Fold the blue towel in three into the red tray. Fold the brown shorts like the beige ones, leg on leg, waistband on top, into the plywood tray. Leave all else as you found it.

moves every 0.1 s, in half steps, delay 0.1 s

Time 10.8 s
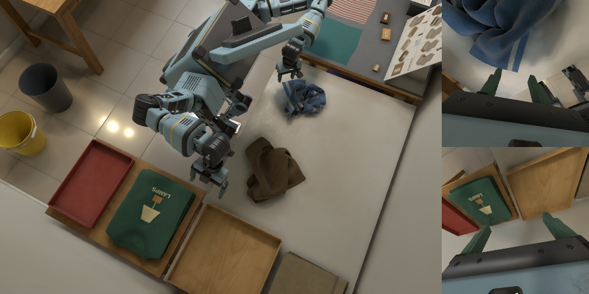C568 R465802333480593469583500445110e415767394 L559876492500600500403500474056e596805558

hold
R500502500
R497510499504496498500
R496522497508490498500
R496532497510486497500
R496542497512482497500
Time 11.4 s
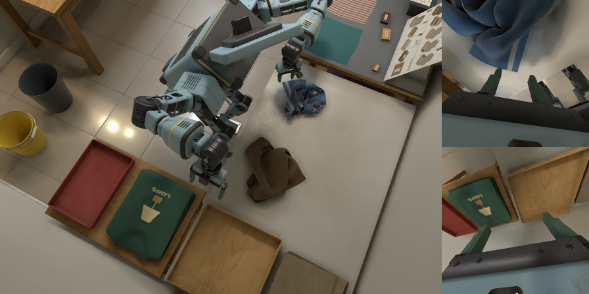C568 R465806332483594472587501450110e413770392 L559876492500600500403500474056e596805558

R499554498515476495500
R504564500517470494500
R513572505519464493500e477562467
R524578508520458490500e481570460
R536580514522452490500e486574458
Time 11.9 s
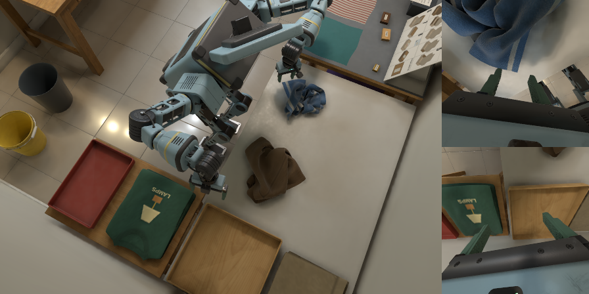C568 R467824333496599485598501480110e407785384 L559876492500600500403500474056e596805558

R549582523521446488500e494580456
R561582530517440485500e505582455
R575576539516434483500e516584455
R587568551514430482500e528582453
R598560559511426481500e542576453
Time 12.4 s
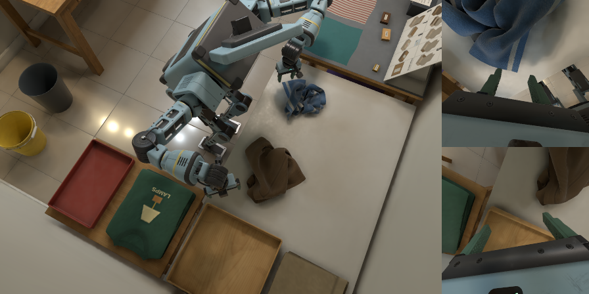C568 R486846343514599505591485538110e410808371 L559875492500600500403500474056e596805558

R605548569507422479500e553574454
R605538580505420478500e561568457
R604524587500418478500e572556461
R601514594496418478500e578546464
R593504597493420477500e579534471
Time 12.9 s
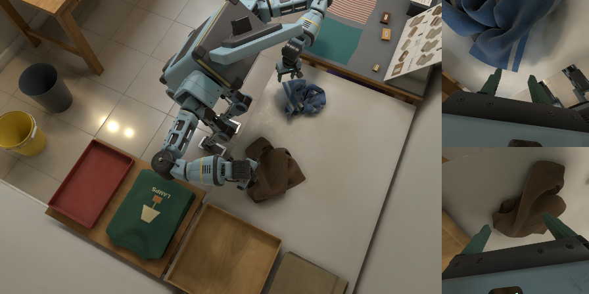C568 R514855365523595522534471589110e428825360 L559875492500600500403500474056e596805558

R584498600491422478500e584522477
R575490599490424478500e584512481
R562488597488430479500e581502488
R551488591487434482500e576496492
R541486585488438484500e576492497
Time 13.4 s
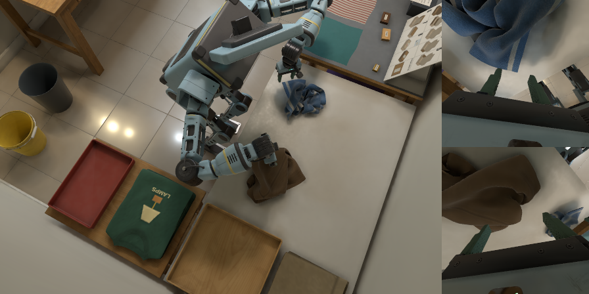C568 R534853392523593528462482591110e451828355 L559875492500600500403500474056e596805558

R532486576489446486500e564488500
R525490566488452488500e556486502
R517492554489460490500e546486502
R512494543492468493500e534492501
R507494532495476494500e527488505
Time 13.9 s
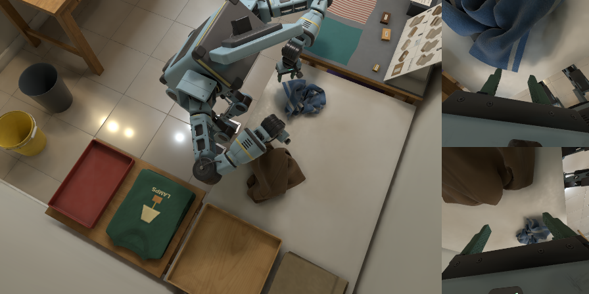C568 R540850409521594528426497567110e466824356 L559876492500600500403500474056e596805558

R504496522496484495500
R503498512496492497500
hold
hold
hold
R505500502504496498496
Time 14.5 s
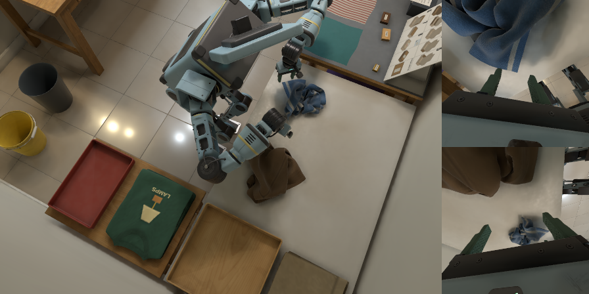C568 R541849412521594527421500561110e469823356 L559876492500600500403500474056e596805558

R512504506505492497488 L500502500
R519508511510486497500 L502504499
R525510515513482496490 L501506497500500500497
R527514518513480496500 L501506497
R527516518514478493490 L499508498
